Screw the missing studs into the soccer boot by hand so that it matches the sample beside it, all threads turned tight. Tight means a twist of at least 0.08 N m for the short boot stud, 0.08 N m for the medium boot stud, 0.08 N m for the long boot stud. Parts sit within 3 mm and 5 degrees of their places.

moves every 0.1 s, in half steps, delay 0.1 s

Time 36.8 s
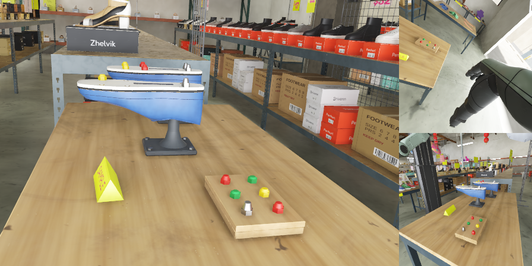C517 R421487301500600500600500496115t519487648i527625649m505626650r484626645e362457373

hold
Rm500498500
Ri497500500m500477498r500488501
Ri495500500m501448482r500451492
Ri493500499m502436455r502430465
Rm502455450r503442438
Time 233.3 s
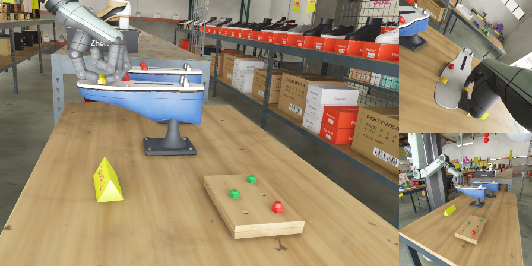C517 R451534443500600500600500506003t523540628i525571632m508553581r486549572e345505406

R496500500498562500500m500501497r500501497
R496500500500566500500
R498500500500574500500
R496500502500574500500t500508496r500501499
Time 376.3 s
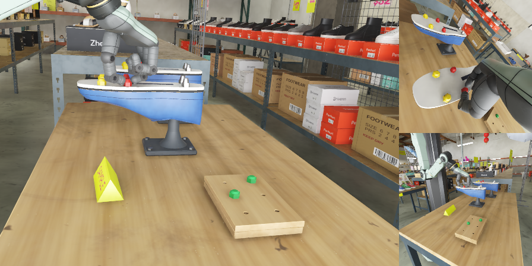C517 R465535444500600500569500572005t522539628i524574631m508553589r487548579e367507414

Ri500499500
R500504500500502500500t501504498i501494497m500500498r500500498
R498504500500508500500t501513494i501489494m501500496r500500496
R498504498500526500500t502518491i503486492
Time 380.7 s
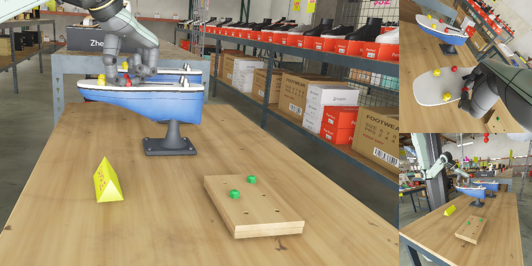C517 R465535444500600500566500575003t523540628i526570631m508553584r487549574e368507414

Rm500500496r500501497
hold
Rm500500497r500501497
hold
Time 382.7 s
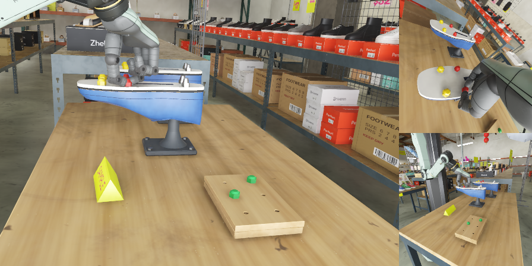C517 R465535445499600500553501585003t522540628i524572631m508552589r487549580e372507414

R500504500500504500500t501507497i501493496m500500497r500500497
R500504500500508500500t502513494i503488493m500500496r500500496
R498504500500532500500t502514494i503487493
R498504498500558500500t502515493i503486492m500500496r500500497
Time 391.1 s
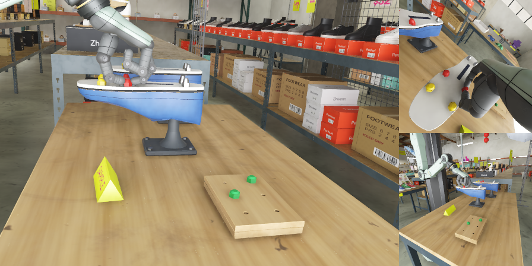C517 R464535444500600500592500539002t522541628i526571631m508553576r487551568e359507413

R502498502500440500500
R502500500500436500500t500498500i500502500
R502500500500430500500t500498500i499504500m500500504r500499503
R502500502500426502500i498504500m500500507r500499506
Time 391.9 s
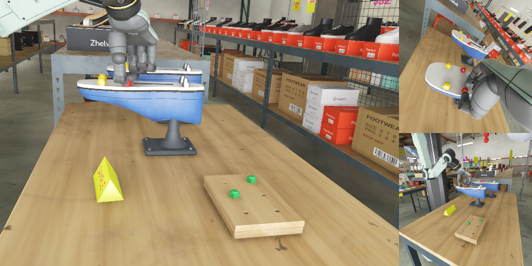C517 R465534445500600500515500599007t522538628i524576630m508552586r487549576e384505414

R498500500
hold
hold
hold
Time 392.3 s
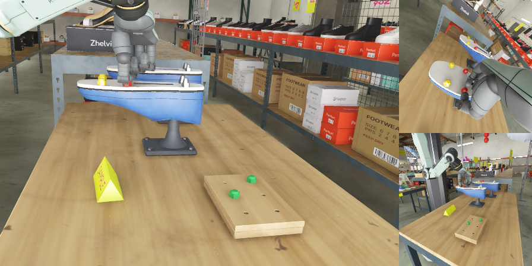C517 R465534445500600500506500600008t522537628i524576630m508552589r487549579e387505414

R500508500500502500500t500501500i500499500
R500514500t500505500i501496500
R500510500500504500500
Rt500498501i500496501
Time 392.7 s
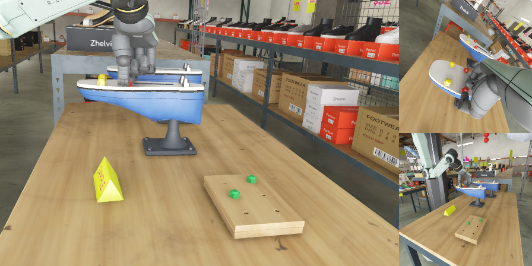C517 R465536445500600500507500600006t522538628i524574630m508552589r487549579e386505414

R500502500500502500500t500497500i500496501
R500502500500508500500t500499500i499501501
R500504498500534500500t501506498i501496498m500500498r500500499
R500504496500562500500t501513495i501492495m500500496r500500496
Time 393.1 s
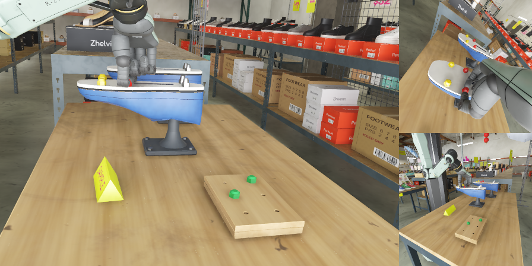C517 R465536445500600500511500599005t522537629i524570630m508552589r487549579e385505414

R498502496500572498500t502516493i503487493
R498502496498568498500t502514493m500500496r500500496
R498502498500544500500t502515493i503485492m500500496r500500497
R496502500500518500500m500500496r500500497
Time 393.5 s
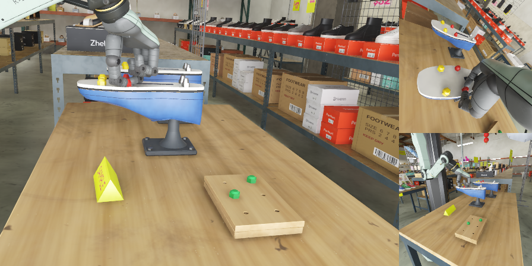C517 R465536444500600500556500583002t523540628i526571630m508552585r487549575e371507414

R496502502500506500500i500485492m500500496r500501497
R496504502498504500500m500500496r500501497
hold
Ri502486492m500501497r500501497
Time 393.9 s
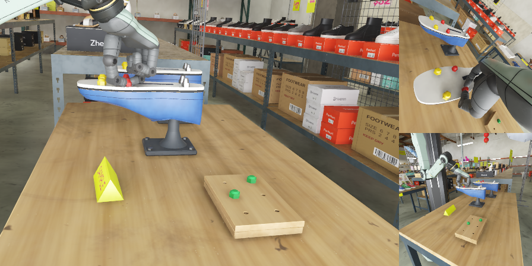C517 R465536444500600500564500577002t523540628i525570630m508552579r487550571e369507414

hold
hold
R498496500t501507497i501493497
R498490500500498500500t500499500i500499500m500499501r500499501
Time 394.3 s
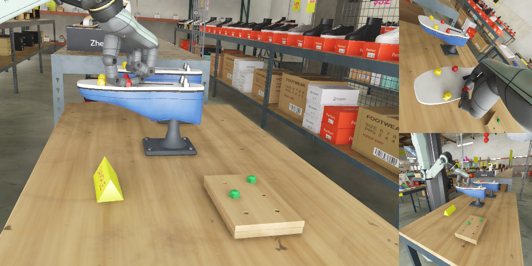C517 R465536444500600500564500577002t522540628i524571630m508553577r487550568e368507414

R500490500500494500500i500500499
R500494500500490500500i500501499r500500501
R500500500500492500500t500498500i500502500
R500500500500496500500
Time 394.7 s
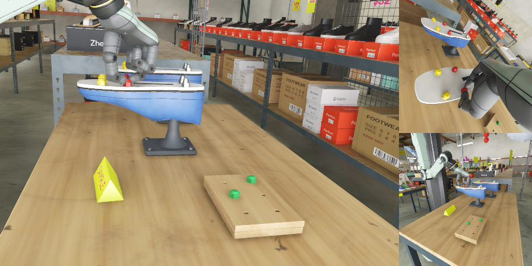C517 R465534445500600500560500580003t522540628i524571630m508552577r487550569e370507414

Rt500498500i500503500m500500505r500499504
R500500500500498500500i499503500m500500507r500499507
R500500500m500500507r500499507
Rm500500507r500499506
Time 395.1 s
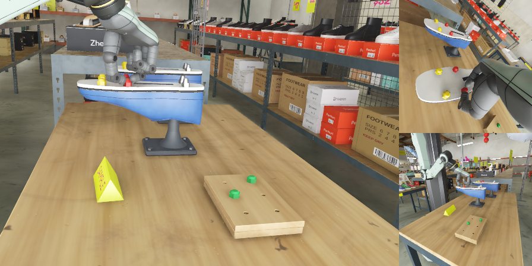C517 R465534445500600500558500581006t522538628i524574630m508552582r487549573e371507414

Rt500502500i500499500m500501506
R500506500500502500500t500505500i501496500r500500502
R500510500
R500508500498502500500t500500501i501495500
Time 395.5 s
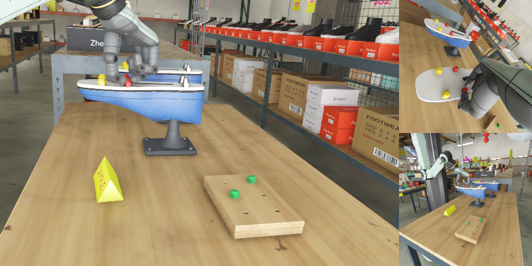C517 R465535444500600500559500581005t522539628i524574630m508553589r487548579e370507414

R500504500498504500500t500497501i500498501
R500504502t500503499i500495498m500500498r500500499
R500504500500508500500t501510495i501491494m500499496r500500496
R498504498500532500500t502516492i502487492
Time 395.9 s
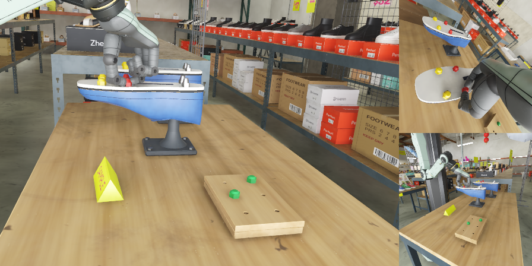C517 R465535445500600499560500580004t522539629i524570630m508553589r487548579e370507414

R498502498500558500500m500500496r500500496
R498502498500566500500t502516493i503486493m500500496r500500497
R498502498500564500500m500500496r500500497
R498502500500544500500m500500496r500501497
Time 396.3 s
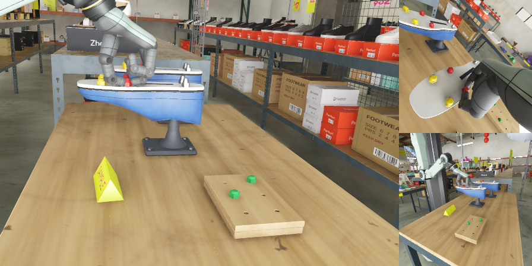C517 R465536444500600500585500553002t522540628i524570630m508553584r487549574e362507413

R498502500500518500500m500500496r500501497
R498504502500506500500
R498504502500504500500m500500497r500501497
R498504502500504500500
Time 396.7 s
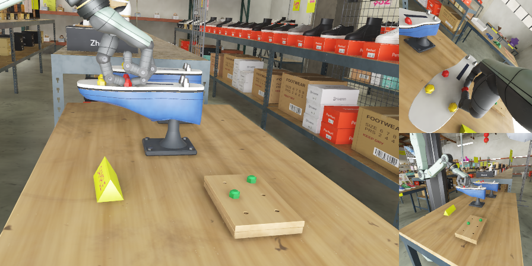C517 R465535444500600500594500534002t522541628i526570630m508552579r487549571e359507413

Rm500501498r500501498
hold
hold
R498496502500498502500t502510496i501491496
R500492502500494502500t500502499i500498499
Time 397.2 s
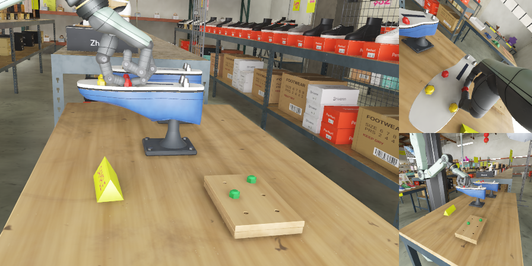C517 R465535444501600500594499533002t522541628i526570630m508553577r487551568e358507412

R500492502498474500500t500499500i500500499
R500494502500452500500t500499500
R502498502500440500500t500498500i500502500
R502500502500434500500i500502500
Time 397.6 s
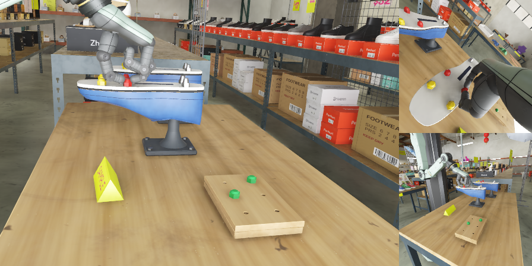C517 R464534444500600500586500551003t522540628i526571630m508553577r487551568e361507413

R502500502500430502500t500496500i500503500
R502500502500426502500t500498500i499503500m500499505r500498505
R500500502500420502500i498503500m500498508r500499506
R500500502502420502500m500499509r500499507
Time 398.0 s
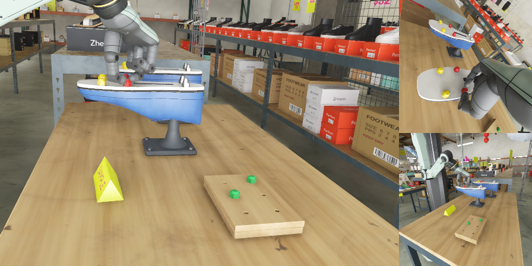C517 R465534445500600499548500588007t522537628i526574630m508553578r487550569e374507414

R502498500502448502500m500500507r500499507
R500498500500480502500m499501505
R498500500
Rr500500501
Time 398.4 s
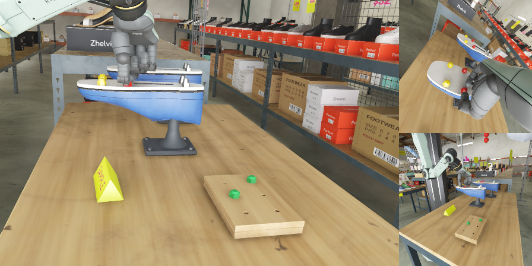C517 R465534445500600500510500600008t522537628i524576630m508552588r487548578e386505414

Rm500500501
Rr500500501
Rt501501500i500498500
R500506500500502500500t500504500i500495500
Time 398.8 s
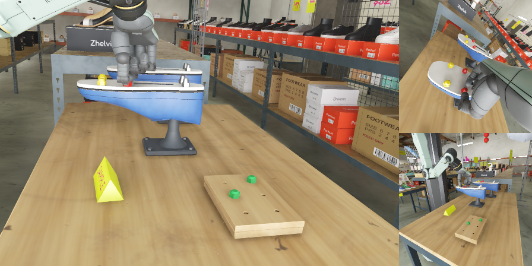C517 R465534445500600500510500600008t522537629i524576630m508552590r487548579e386505414

R500512500t500504500
R500510500500502500500i500495500
R500504500500504500500t500497500i500495500
Rt500500499i500497499m500500499r500500499
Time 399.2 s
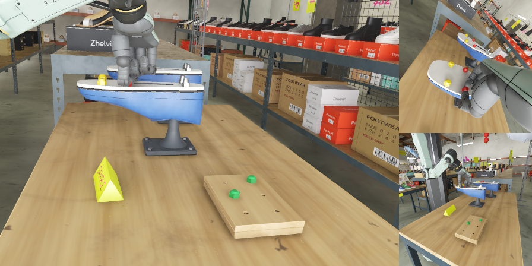C517 R465535445500600500511500599003t522540628i524572631m508552590r487548580e385505414

R500504500500508500500t501507497i501493496m500500497r500500497
R498504498500534500500t502514494i503488493m500500496r500500496
R498502496500562500500t502514494i503488493m500500496r500500496
R498502496500572500500t502516493i502486492m500500496r500500496
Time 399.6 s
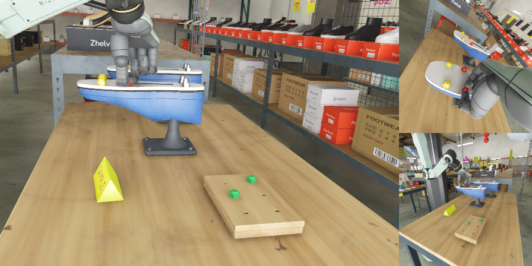C517 R465536445500600500523500597002t522540628i525570630m508552587r487548577e382506414

R496504498498566500500i501485492m500500496r500500497
R498504498498542498500t503515493m500500496r500500497
R500504498500520498500m500500496r500501497
R500504498500508500500
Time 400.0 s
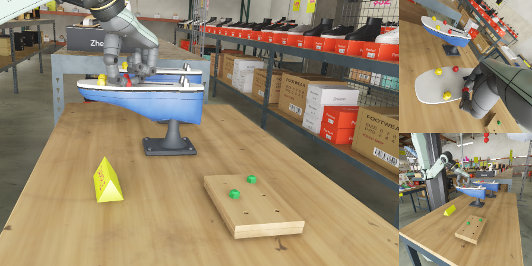C517 R465535445500600500563500578002t520540628i524570631m508552582r487548573e369507414

R500504498500504500500m500500497r500501497
R500504498500504500500
Rm500501498r500501498
hold
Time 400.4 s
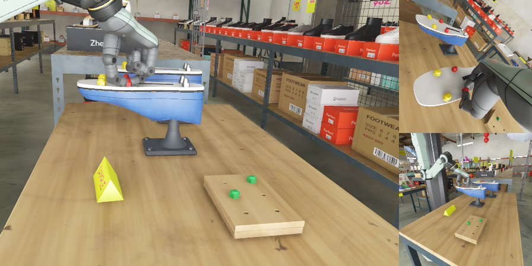C517 R465535445500600500566500575002t520540628i524570631m508552578r487550569e368507414

Rm500501498r500502499
R500502498t503512495i502488494m500501499
R500498498500500500500t501504498i501496498m500500501r500499500
R500492498500496500500t500499500i500501500
R500490500500486500500m500499501
R500494500500476500500t500498500i500501500
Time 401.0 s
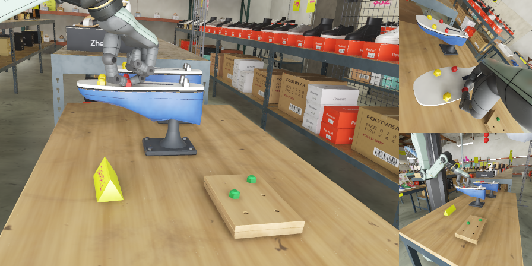C517 R465535444500600500565500576003t521540628i524571631m508553577r487550568e368507414

R500500500500480500500t500498500i499503500m500499501r500500502
R500500500500490500500t501497501i499504500m500499506r500499506
Rt501499501m500500507r500499507
R500500500i500502500m500500507r500499507
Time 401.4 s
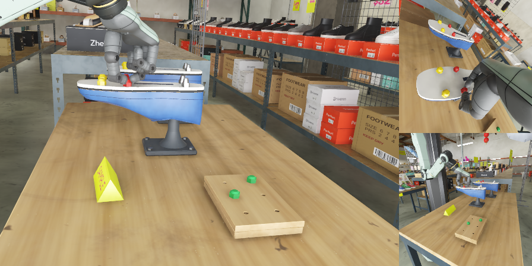C517 R465534444500600500554500584006t521538628i524574631m508552579r487549571e372507414

Rt501500500m500500506r500500505
Rm500500503r500500504
R500502500t501502500i500498500m500501503
R500506500t500505500i500495500
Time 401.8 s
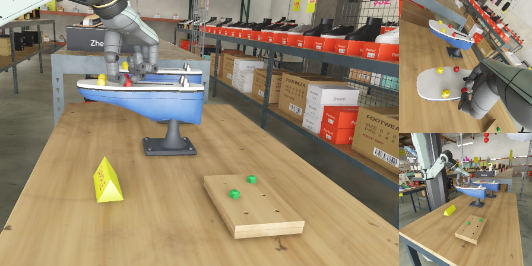C517 R465534445500600500554500584008t522537629i524576631m508552587r487549578e372507414

R498512500500502502500t500504500m500500502
R498510500500504502500t500499500i501495500
Ri500499499
R500506502500502500500t501501499i501496498m500500499r500500499
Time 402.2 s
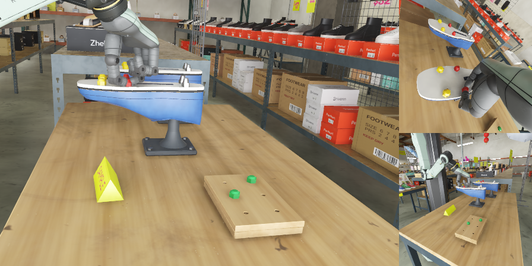C517 R465535444500600500555500583003t522540628i524572631m508552589r487549579e372507414

R498504500500508500500t501503498m500500497r500500498
R498502498500534500500t501505498i501496499m500500496r500500497
R498502498500560500500t501505499m500500496r500500497
R496502498498568500500t501506498i500495498m500500497r500500497
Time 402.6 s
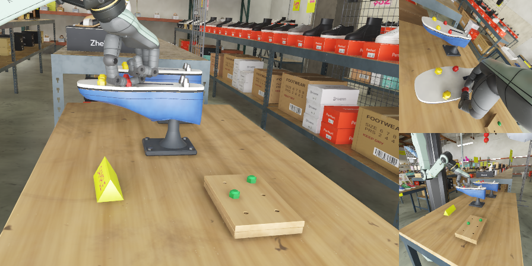C517 R465536445499600500565500576003t522539628i525570630m508552587r487549577e368507414

R496504498498564500500m500500497r500501497
R498504498500544498500t504507497i501493497
R498504498500520498500t505508497r500501498
R498504500500508500500
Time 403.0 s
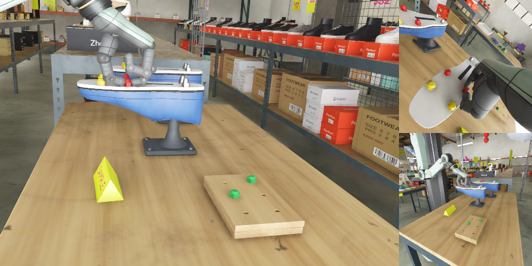C517 R465536444500600500591500541003t519539628i524571630m508552583r487549574e360507413

R498504500500506500500t505509497i501492497m500501498
hold
Rt505510496i501491496r500500499
hold
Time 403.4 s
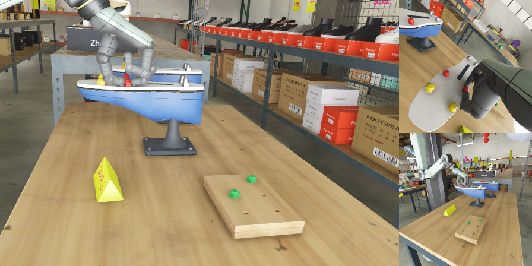C517 R465536444500600500593500537003t519539628i524571630m508553581r487550572e359507413

Rt506511496i502490496m500500499r500501498
Rt505510496i502491496
R498498500t502504499i500496499r499500500
R498492502t499500500i499500500m500500501r500499501
R498480502500498500500t500499500i500501500
R500470502500492500500t500499499i500501499
